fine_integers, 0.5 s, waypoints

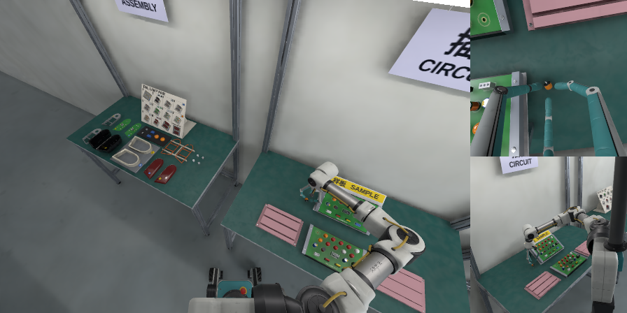R 549 -439 809, 0 0 -100, 92 40 0, 32, tips 0 -23 199, 19 11 200, -20 11 200. Base. Camera 76 -10 1880, 58 1 -81, 0 -100 -1
54870,-43916,80950,17237,26228,-10,3188,0,-2260,19931,1911,1081,19951,-1951,1113,19974,0,0,0

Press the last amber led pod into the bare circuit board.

54902,-44019,77327,17235,26231,-14,3302,0,-2282,19937,2005,1087,19916,-1983,1131,19983,12,-1,0
